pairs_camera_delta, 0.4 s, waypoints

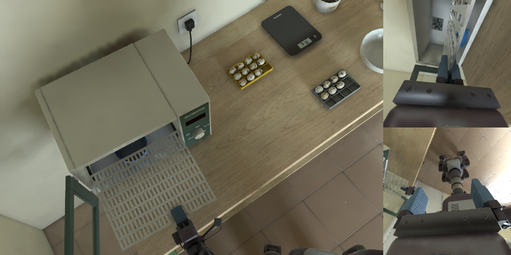R 499 -57 852, 7 40 91, 98 15 -14, 94. L -46 269 1233, -46 -81 37, 8 37 92, 4. Camera 1378, -6 -40 -91

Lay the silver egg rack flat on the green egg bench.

R: position x=+0 y=+0 z=-1 rotation rx=+0.0 ry=-0.3 rz=-0.4 | L: position x=+43 y=+40 z=-20 rotation rx=-1.2 ry=+0.7 rz=+0.4 grip=-4
